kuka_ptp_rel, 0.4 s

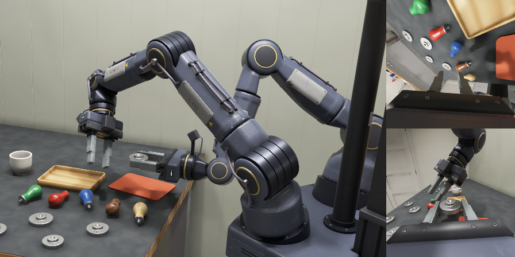R joints -45 73 9 105 17 -79 153, 448 252 114, 83 56 0, 56 -83 0, 50. L joints -2 51 -10 65 -37 99 4, 489 349 116, -52 42 -74, -15 -90 -40, 35. Torso joints 486. Camera -639 1107 684, 68 -66 -33, -68 -73 7

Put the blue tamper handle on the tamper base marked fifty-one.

R: GRIP(42.0)
L: PTP_REL {A1 7.36, A2 0.05, A3 5.11, A4 -2.72, A5 2.67, A6 -3.79, A7 -18.33}
L: GRIP(46.5)
